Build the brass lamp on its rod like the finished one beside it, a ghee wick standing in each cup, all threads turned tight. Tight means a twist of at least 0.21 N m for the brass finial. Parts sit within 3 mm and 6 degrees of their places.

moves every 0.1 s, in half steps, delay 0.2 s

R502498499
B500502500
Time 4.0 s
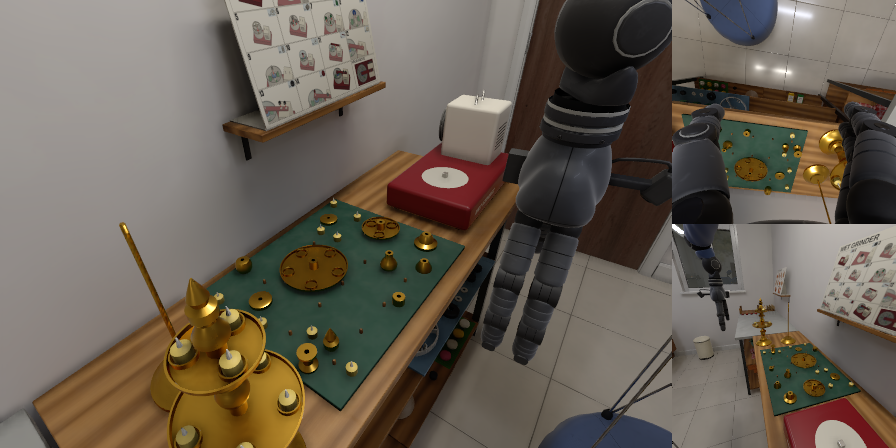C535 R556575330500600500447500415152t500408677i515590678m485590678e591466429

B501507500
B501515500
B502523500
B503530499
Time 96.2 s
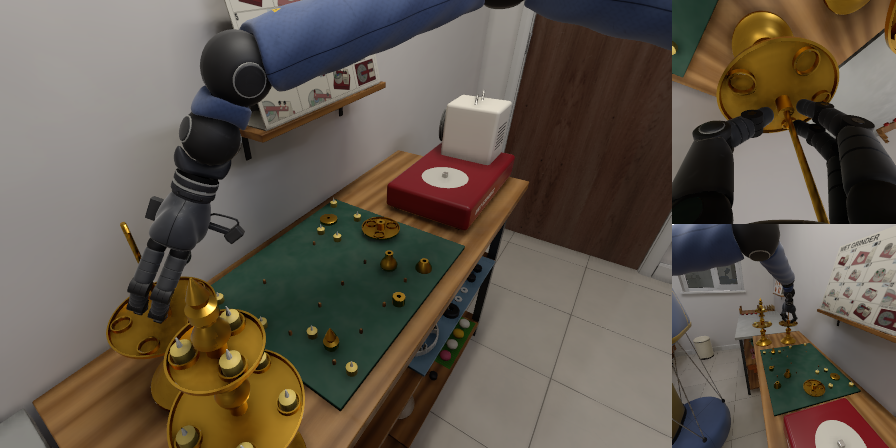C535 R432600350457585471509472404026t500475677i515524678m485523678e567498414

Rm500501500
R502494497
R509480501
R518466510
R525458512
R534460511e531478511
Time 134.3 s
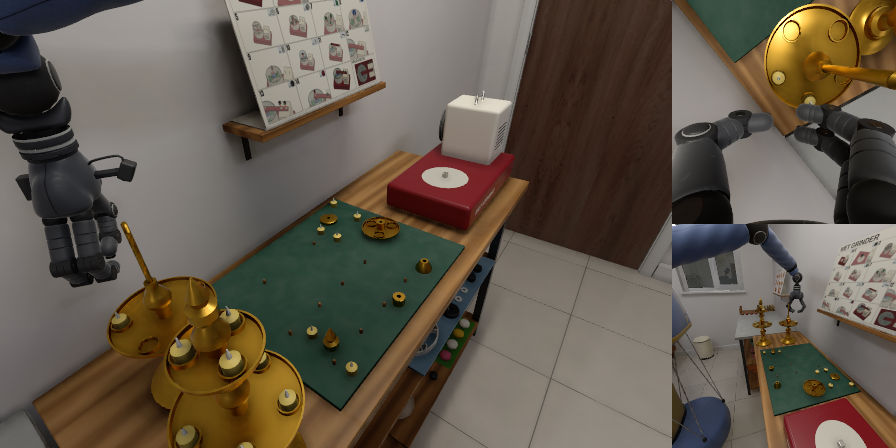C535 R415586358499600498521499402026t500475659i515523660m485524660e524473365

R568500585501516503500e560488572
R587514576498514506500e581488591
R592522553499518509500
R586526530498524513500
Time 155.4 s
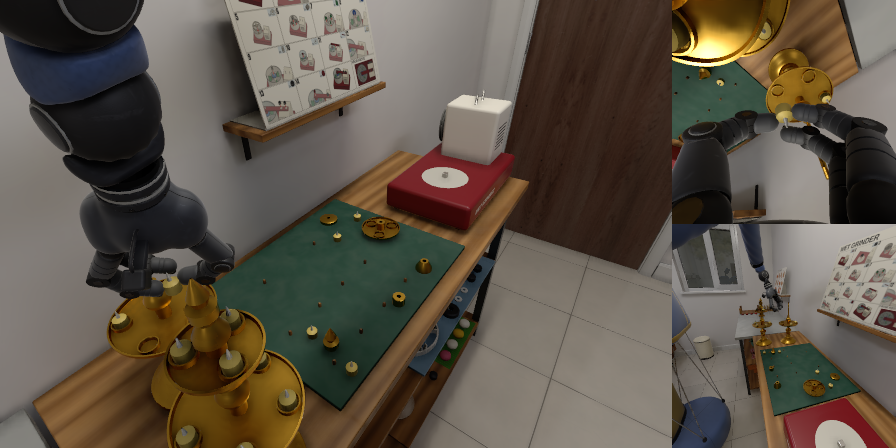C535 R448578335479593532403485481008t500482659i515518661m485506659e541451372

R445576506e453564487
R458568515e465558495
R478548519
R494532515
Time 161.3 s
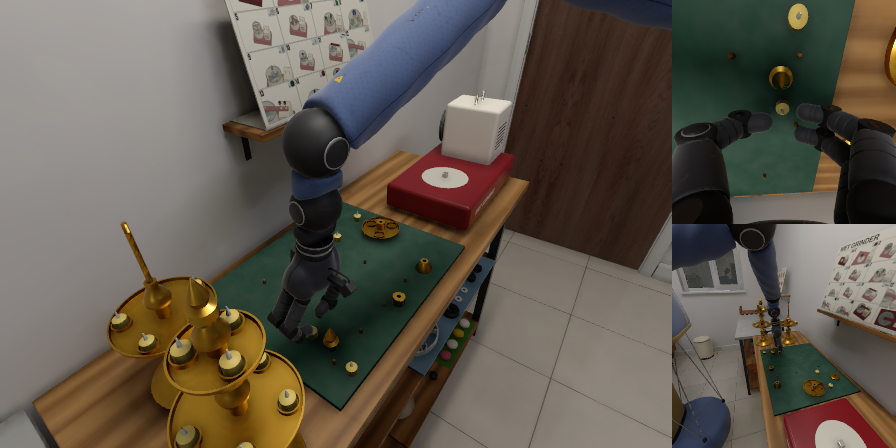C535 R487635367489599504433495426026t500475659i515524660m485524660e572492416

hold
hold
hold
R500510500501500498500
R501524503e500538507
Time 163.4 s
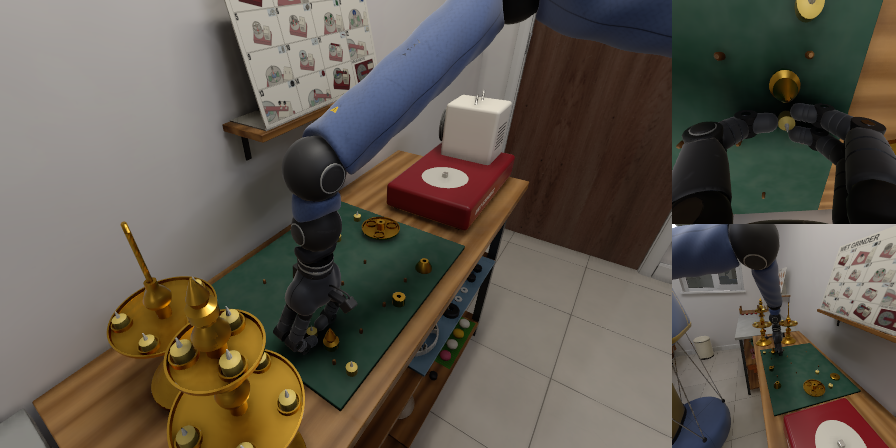C535 R487644368490599504433496425012t500482659i515516660m485516660e572503418

Rt500501498i500498498m500499499
Rt500502497m500498498
Rt500503498
Rt500503499i500497499
hold
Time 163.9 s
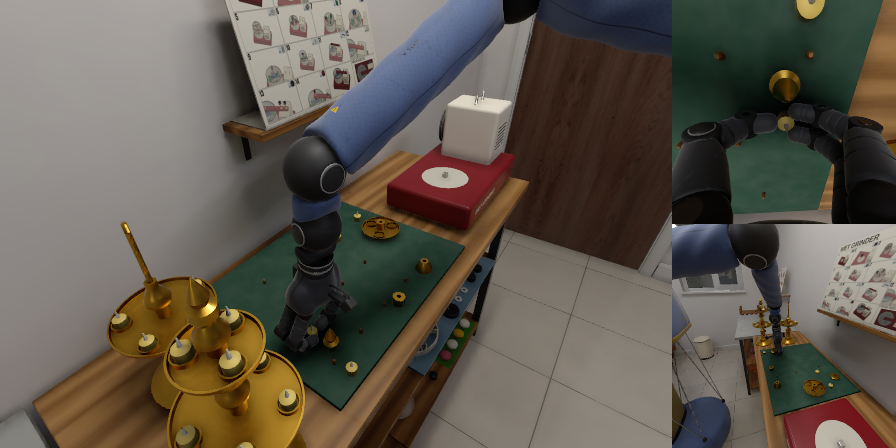C535 R487644368490599504433496425010t500482658i515514660m485515660e572503418

R501492498
R501488498
R499484497
R499476497
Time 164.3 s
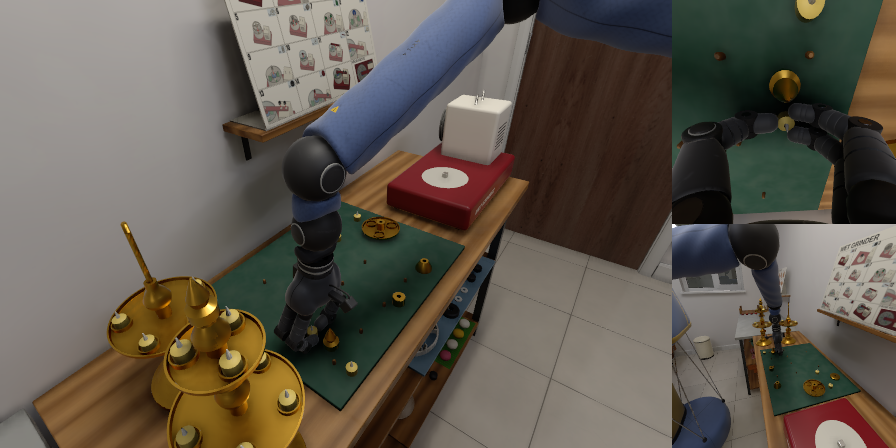C535 R487644368490599504433496425010t500482658i515514660m485515660e572503418

R498452496
R493428493e507462497
R475412480e492450487
R459408467e475446476
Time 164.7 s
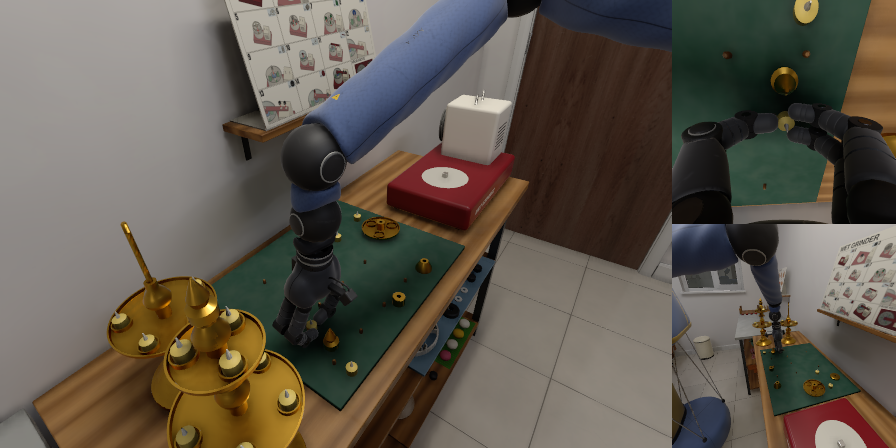C535 R487638368490599504433496425010t500482658i515514660m485515660e573500418

R449408461
R445408460
R440414460
R435420456e453458459
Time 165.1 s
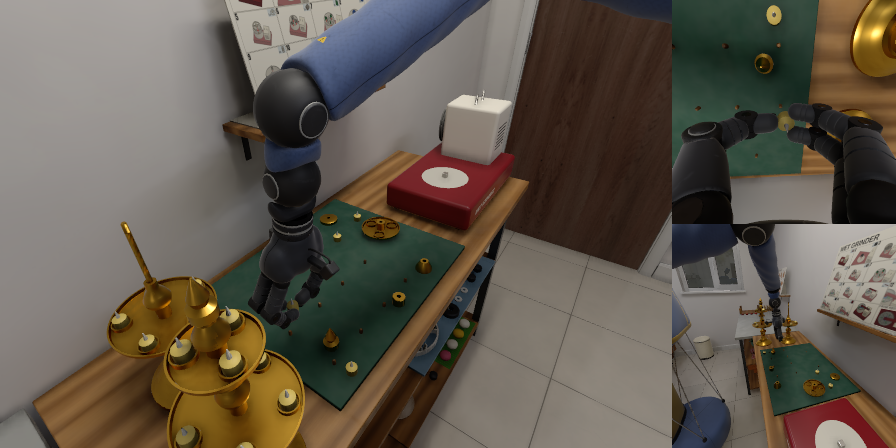C535 R479619362489599504434496425010t500482658i515514660m485515660e569488413

R430432450e443464452
R423442446e437476447
R424460448e437488447
R431474456e443496452
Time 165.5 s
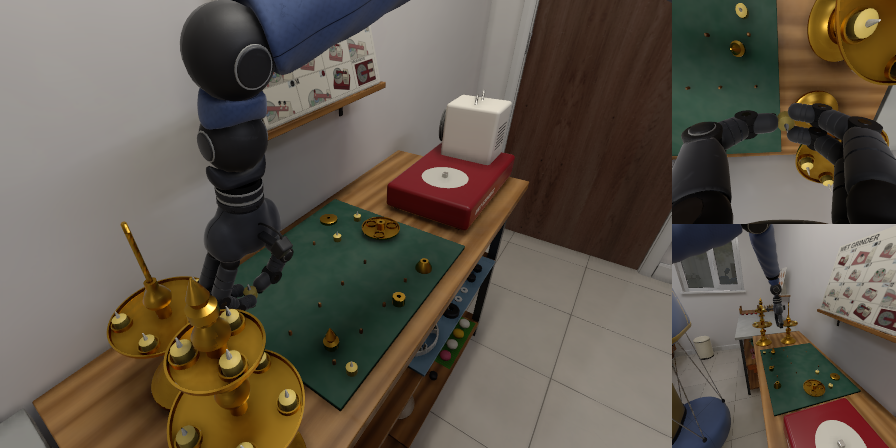C535 R464602353490599504433496425010t500482658i515514660m485515660e559478404

R451496476e460510470
R473514494e477516487
R487516501
R493508500
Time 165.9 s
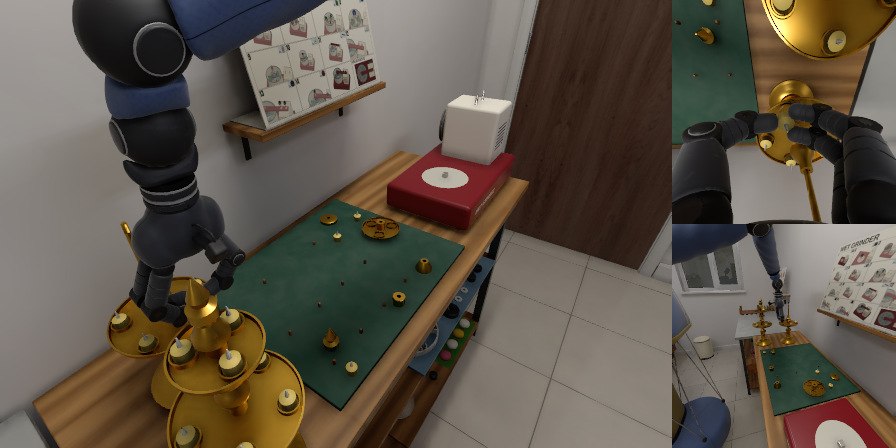C535 R449597345490599504433497426010t500482658i515514660m485515660e546477393

R497502498
hold
hold
hold
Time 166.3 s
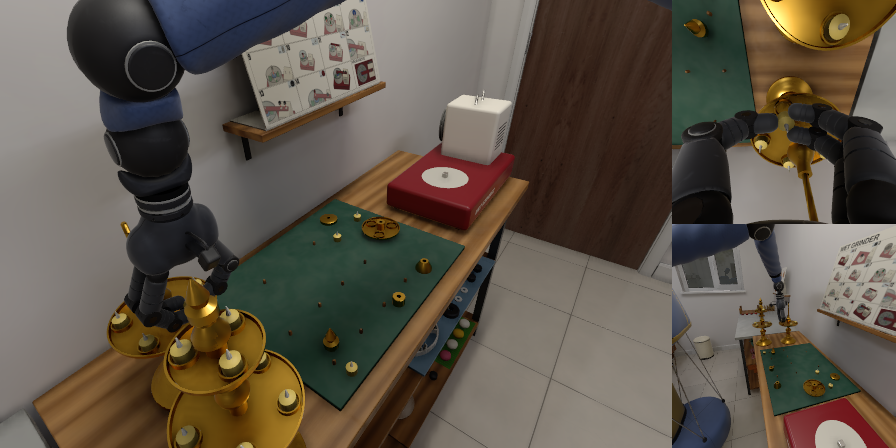C535 R447599345490599504433496426010t500482658i515514660m485515660e545478393

hold
R502508497494500501500
R504516498489500502500
R503520499492500502500
R503518499
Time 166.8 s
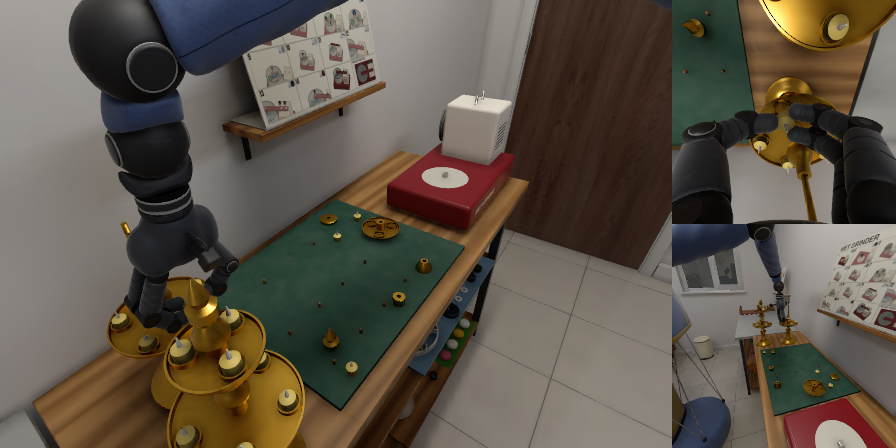C535 R447600345489599502433495426010t500482658i515514660m485515660e546479394

R502510494
hold
hold
R501498498
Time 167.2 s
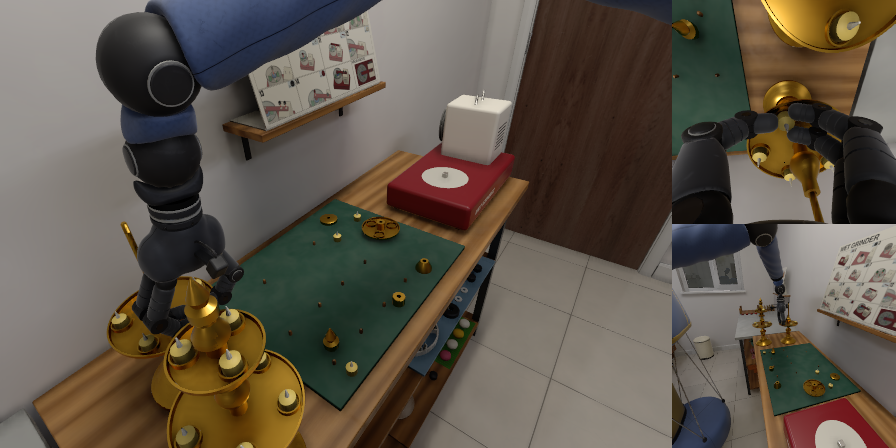C535 R448604345489599499433492426010t500482658i515514660m485515660e547483396

hold
hold
Rt500501500i500498499m500499500
Rt500501500i500499500m500499500
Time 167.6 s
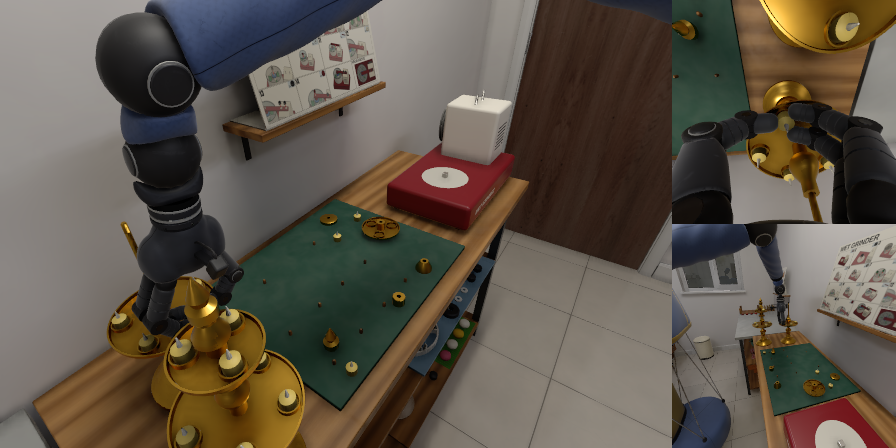C535 R448604345489599499433492426010t500482658i515514660m485515660e547483396

Rt500498500i500502500m500502500
Rt500497500i500503500m500503500
Rt500496500i500505500m500504500
Rt500495500i500507500m500506500
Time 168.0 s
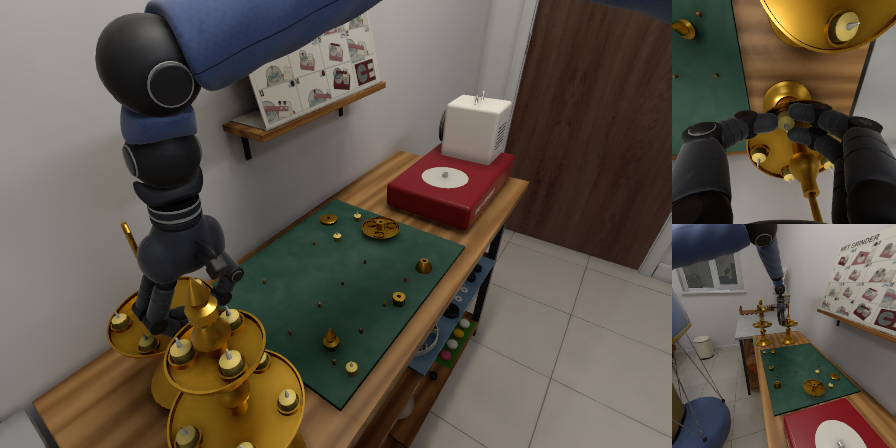C535 R448604345489599499433492426011t500481659i515514661m485515660e547483396

Rt500497500
Rt500499500
hold
hold
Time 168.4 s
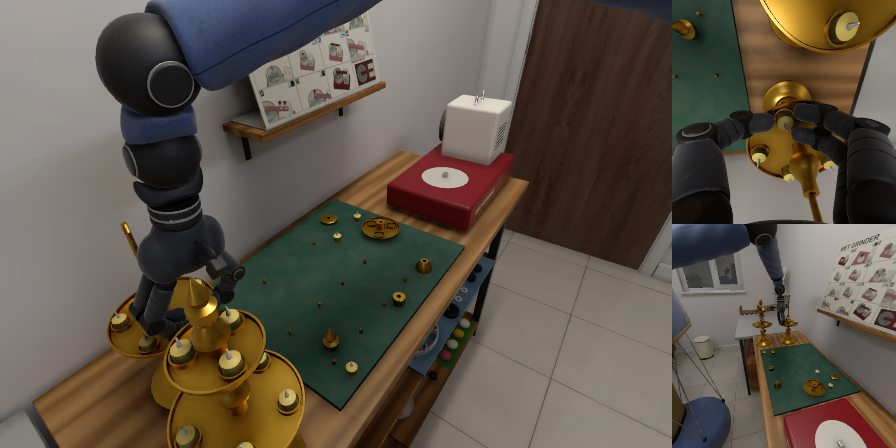C535 R448604345489599499433492426022t500476658i515521661m485521660e547483396

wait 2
R502476497t500492500i500507499m500508500
R507456500t500487501i500512499m500512500
R520450513m500511500e527474514
R531460533502500501500i500507500e540474523
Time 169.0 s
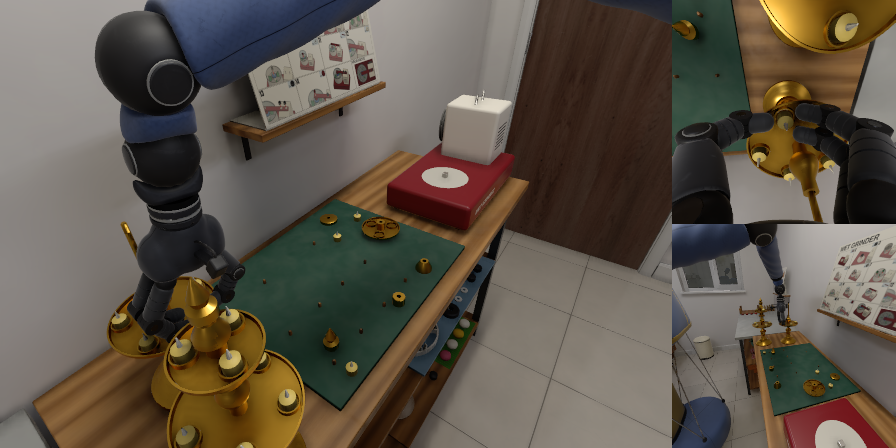C535 R448601345489599499433491426030t500473659i515525660m485526660e548481396

R535486562504500505500t500498500
R533514583504500505500t500500499
R533528595505500503500
R531528593507500504500e552518540
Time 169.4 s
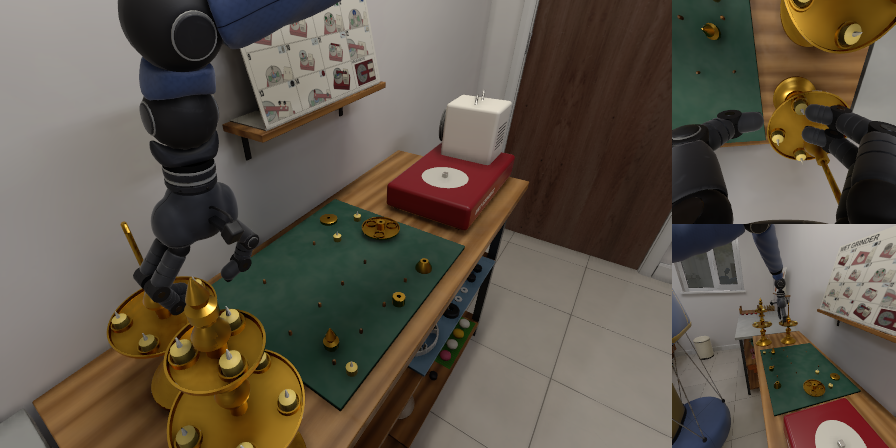C535 R455596356486599501434491426048t500464659i515534660m485534660e560478404

R533526590508500506500e555514537
R535524591508500506500e555520537
R534526593507502504500e557520537
R532526595505502506500e559520535
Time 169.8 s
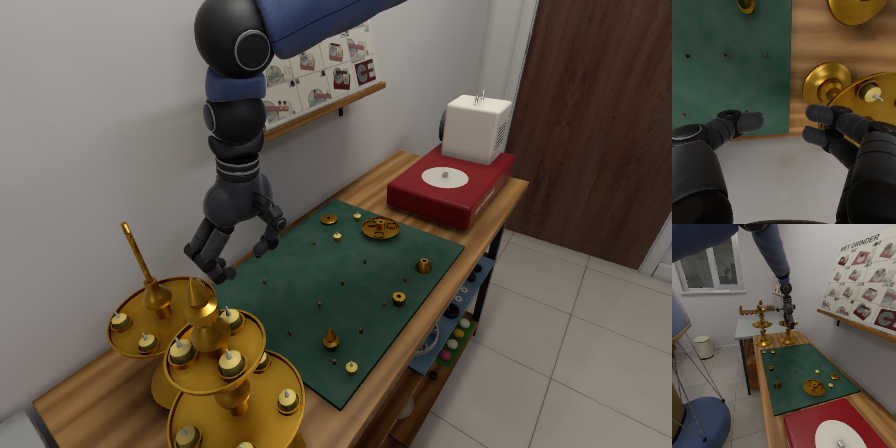C535 R461603377483598505434492425048t500464659i515534660m485534660e572482413

R531526593507500507500
R532526592508500506500
R534526593507500504500e550526526
R534526593507500504500e551524525
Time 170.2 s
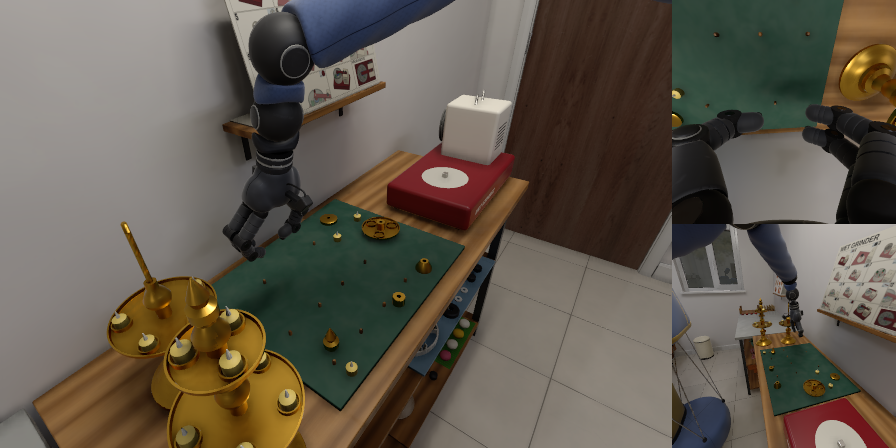C535 R468609398479597509434492425048t500464659i515534660m485534660e585486420

R532524592507500507500e552524523
R532524592507500507500e554532524
R532524592507502507500e559552528
R534526593507502504500e555556525
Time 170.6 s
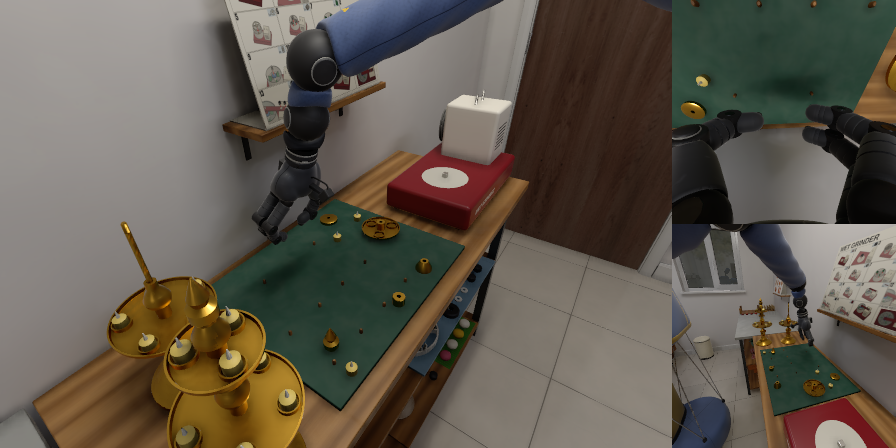C535 R475615417476596512434493425048t500464659i515534660m485534660e594489424

R534528593508500506500e550544519
R532524592507500507500e546528514
R532524592507500507500
R532524592508500506500
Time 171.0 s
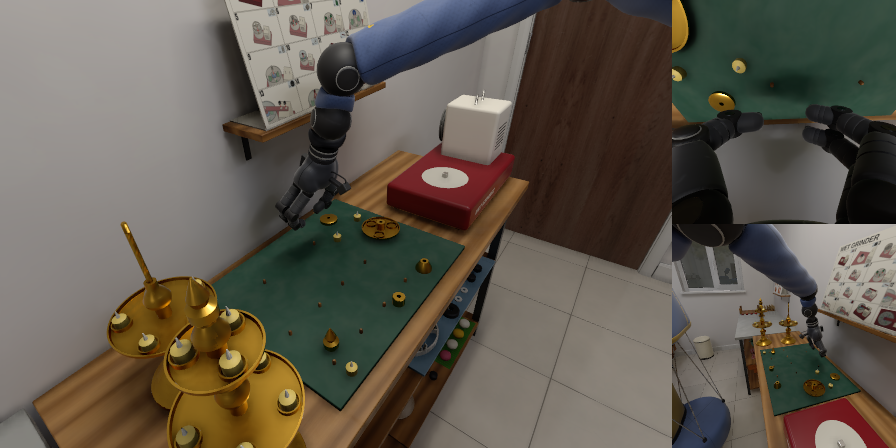C535 R482622438472594517434494425048t500464659i515534660m485534660e606498429

R533526590508500506500
R530526583505500506500e537546510
R521528555e522546507
R508528520503502502500e505536503
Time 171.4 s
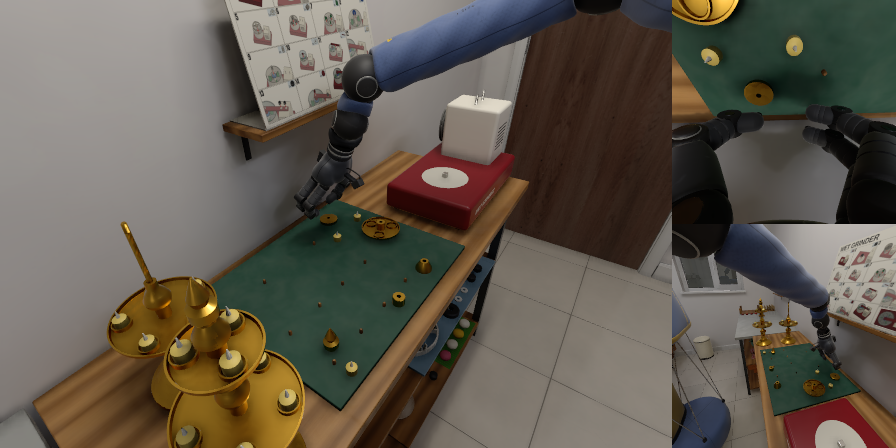C535 R489629462468592522435495424048t500464659i515534660m485534660e618506432

R502520501e494522501
R499510497
R499502497
hold
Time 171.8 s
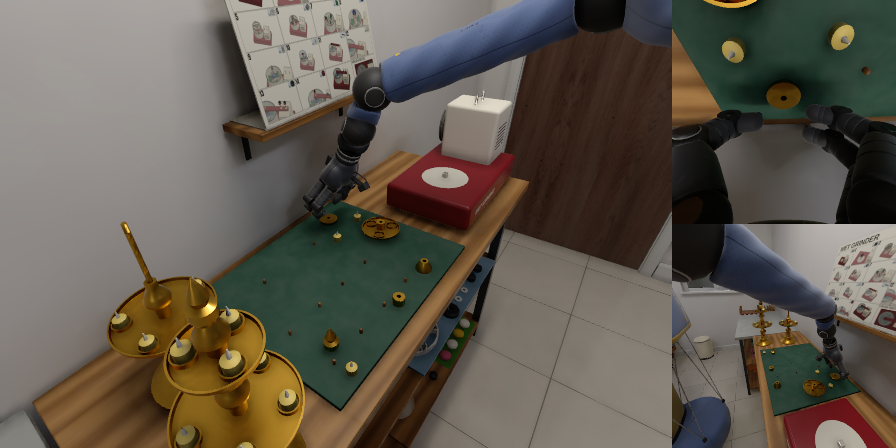C535 R491635467467591523434495425048t500464659i515534660m485534660e618511432

hold
hold
R504508498
R506520499
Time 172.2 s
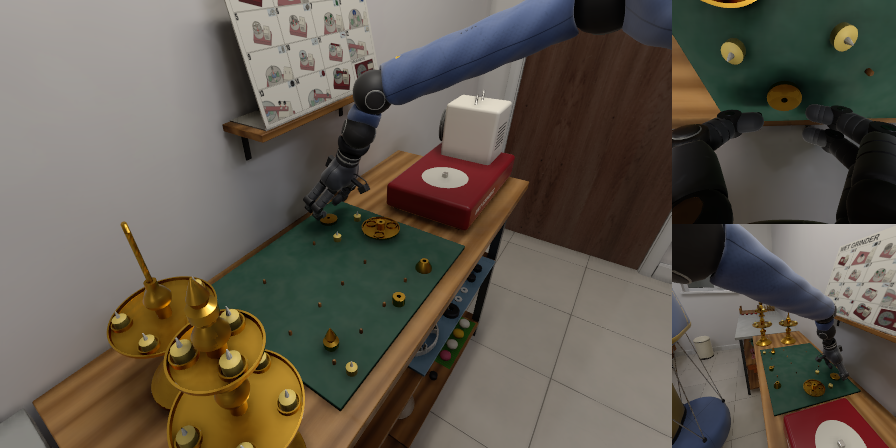C535 R491635467467591523434495425048t500464659i515534660m485534660e619511432

R503524499
R501522498502498501500
R502518497
R502512497500500500500
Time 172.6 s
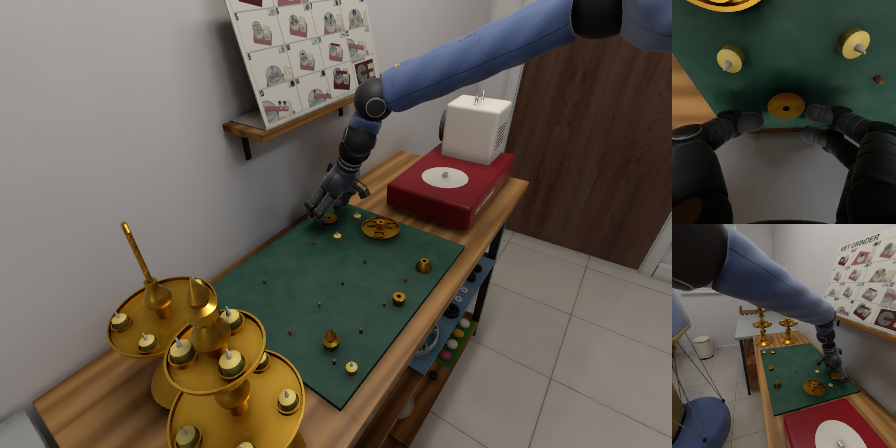C535 R492640467466591523434495425048t500464659i515534660m485534660e618513433

R499504497
hold
hold
hold
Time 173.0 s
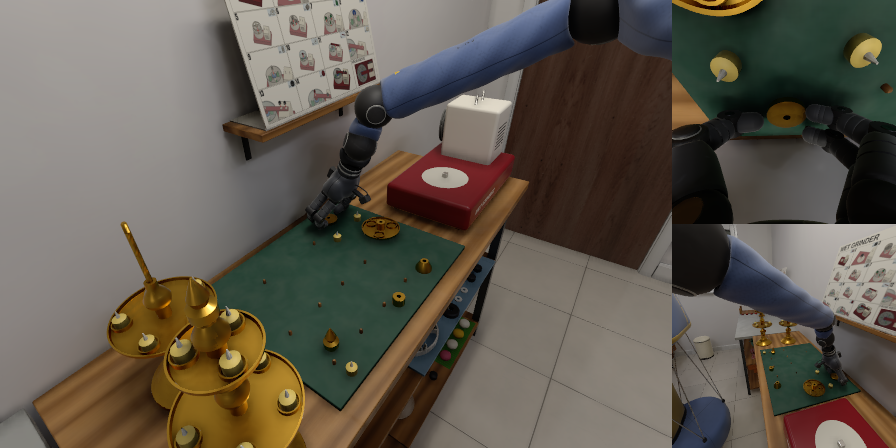C535 R492643467466591523435495424048t500464659i515534660m485534660e618515433

Rt500508500i500492500m500491500
Rt500511500i500488500m500488500
Rt500511500i500496500m500488500
Rt500501499i500500499m500502499
Rt500502497i500497497m500503499
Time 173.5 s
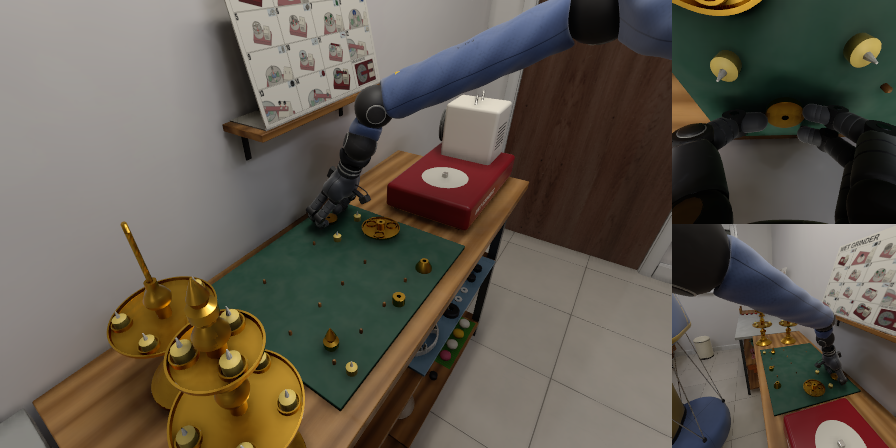C535 R492643467466591523435495424037t500469660i515531661m485526660e618515433

Ri500495497
Rt500505498i500493498m500498499
Rt500506498m500497499
R501494498t500507498i500493498
R499490497i500492498m500498499
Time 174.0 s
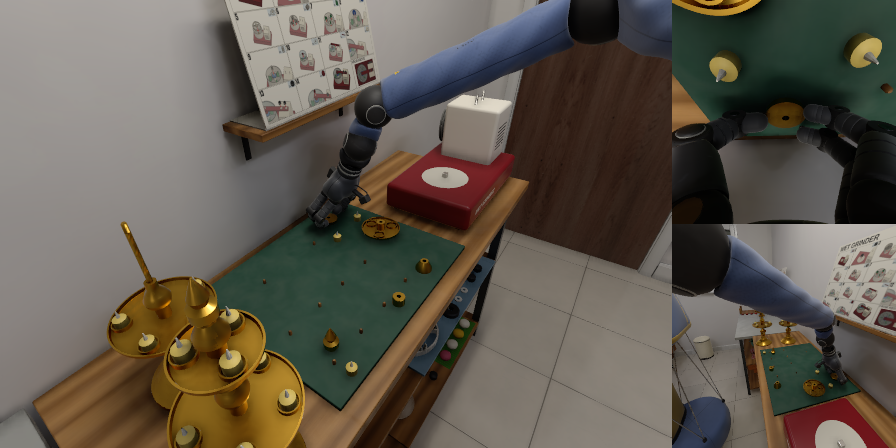C535 R492643467466591523435495424037t500469658i515532660m485527659e618515433

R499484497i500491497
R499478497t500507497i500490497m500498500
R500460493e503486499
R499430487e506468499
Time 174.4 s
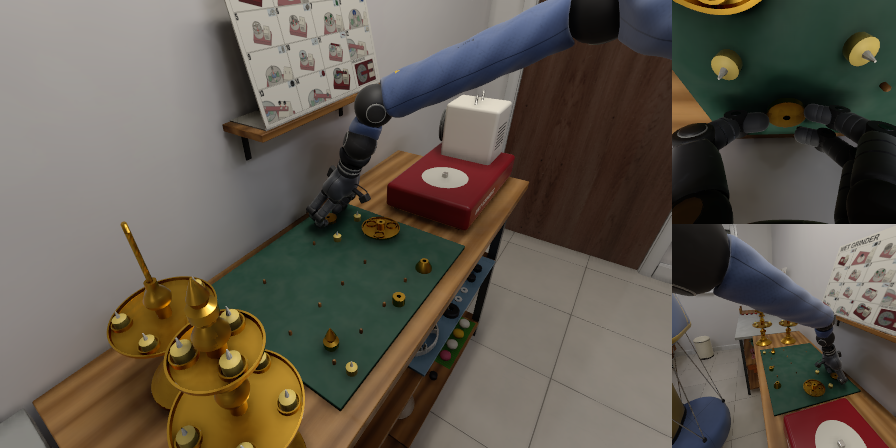C535 R492642467466591523435495424035t500471659i515533661m485524658e618515433

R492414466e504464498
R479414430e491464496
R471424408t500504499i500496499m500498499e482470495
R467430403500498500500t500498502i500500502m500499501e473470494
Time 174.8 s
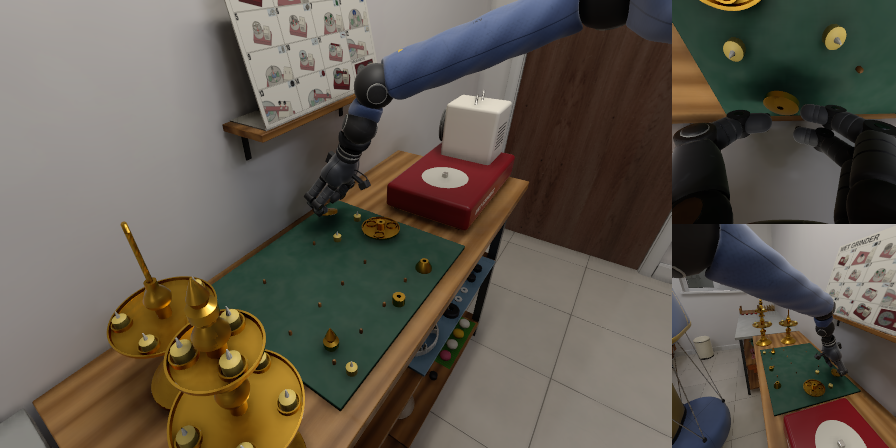C535 R491629464466591523435495424026t500476657i515526659m485523658e620508432

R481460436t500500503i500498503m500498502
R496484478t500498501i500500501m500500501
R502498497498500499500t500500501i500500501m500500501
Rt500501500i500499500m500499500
